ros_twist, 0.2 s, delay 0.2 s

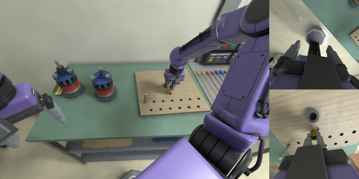R 383 -484 78, 0 0 -100, -54 -84 0, 20. L 348 84 307, 0 0 -100, 0 -100 0, 94. Base. Head -34 49. Camera 114 -46 590, 55 -37 -75, -57 -83 0

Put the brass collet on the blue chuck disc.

right_twist: {linear: {x: 0.127, y: 0.171, z: 0.122}, angular: {x: 0.00, y: 0.00, z: 0.00}}
right_gripper: {position: 0.011}
left_twist: {linear: {x: 0.000, y: 0.000, z: 0.000}, angular: {x: 0.00, y: 0.00, z: 0.00}}
left_gripper: {position: 0.094}
cmd_vel: {linear: {x: 0.000, y: 0.000}, angular: {z: 0.00}}
head: {pan: 0.00, tilt: 0.00}
